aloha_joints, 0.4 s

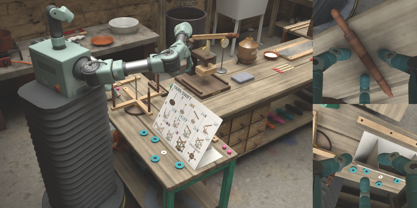R joints 106 54 -95 82 -124 122 -76, 530 -390 1094, -1 0 -100, -46 -89 0, 47, tips 0 -31 146, 27 16 147, -27 15 147. L joints 67 27 -102 112 -146 93 140, 378 89 775, 0 0 -100, 22 98 0, 50, tips 0 33 147, 29 -17 147, -29 -17 147. Torso joints 401. Base. Camera -811 -1298 1959, 64 52 -56, 63 -78 -1
[1.166, 0.477, -1.786, 1.955, -2.553, 1.620, 2.438, 0.36, 0.000, 0.033, 0.147, 0.029, -0.017, 0.147, -0.029, -0.017, 0.147, 1.846, 0.940, -1.664, 1.434, -2.161, 2.134, -1.326, 0.33, 0.000, -0.031, 0.146, 0.027, 0.016, 0.147, -0.027, 0.015, 0.147, 0.401, 0.000, 0.000, 0.000]

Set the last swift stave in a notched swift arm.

[1.166, 0.477, -1.786, 1.955, -2.555, 1.620, 2.438, 0.25, 0.000, 0.025, 0.147, 0.022, -0.012, 0.147, -0.022, -0.013, 0.147, 1.846, 0.940, -1.664, 1.435, -2.161, 2.134, -1.326, 0.33, 0.000, -0.031, 0.146, 0.027, 0.016, 0.146, -0.027, 0.016, 0.147, 0.401, 0.000, 0.000, 0.000]
